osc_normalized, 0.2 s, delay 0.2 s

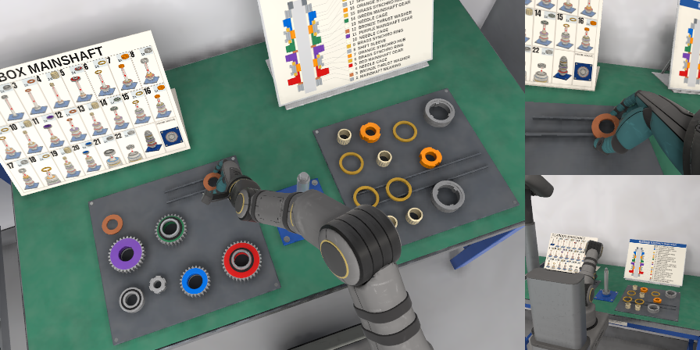R 612 185 12, 24 53 -81, 91 -42 0, 28, tips 13 11 105, 13 66 105, 5 37 59. Base. Camera 151 165 983, 41 -9 -91, -31 -95 -5

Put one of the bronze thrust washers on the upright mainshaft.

[0.000, 0.004, 0.048, 0.000, 0.000, 0.000, 0.67, 0.000, 0.000, 0.000, 0.000, 0.000, 0.000, 0.000, 0.000, -0.009, 0.000, 0.000, 0.000]
